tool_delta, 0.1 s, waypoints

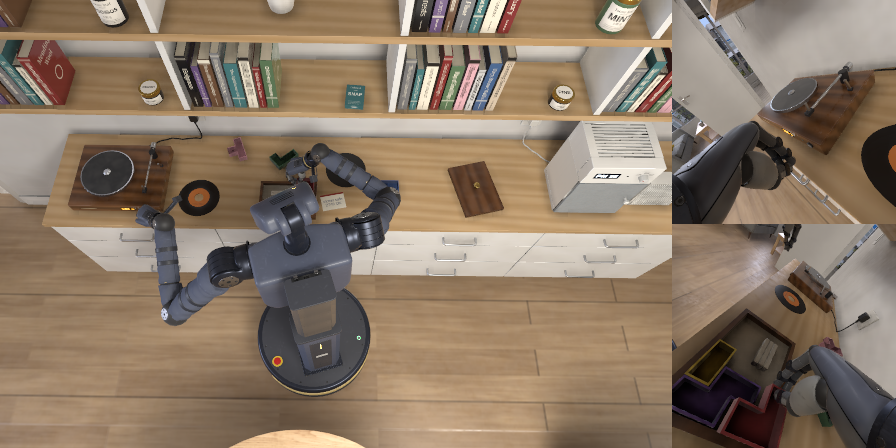R -156 1751 1014, 2 100 -1, -100 2 6, 0, tips 15 40 124, 24 53 125, 6 54 125, -10 42 56, -22 42 51. L -703 1712 829, -11 97 22, 86 21 -47, 0, tips 15 -45 123, 24 -51 125, 6 -51 124, -10 -43 56, -22 -42 51. Base. Camera 1829, 0 91 42, 100 0 0

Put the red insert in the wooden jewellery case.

R500500506500500501500t502515494i498493497m500494497r501500500l500500500 L500501500t502488495i498507498m500505498r501501500l500500500 B500500501
